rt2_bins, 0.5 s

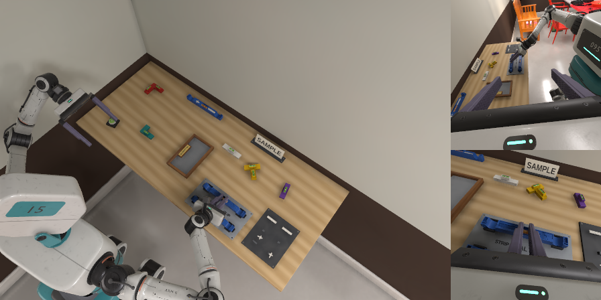R 537 -355 47, 77 -4 -64, -5 -100 0, 13. L 451 126 364, -10 -86 -51, -99 10 1, 128. Base. Camera 95 -633 1439, 41 24 -88, 48 -87 -2

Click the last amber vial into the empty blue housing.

0 125 127 115 128 127 128 228 128 128 128 128 128 128 0 128 128 128
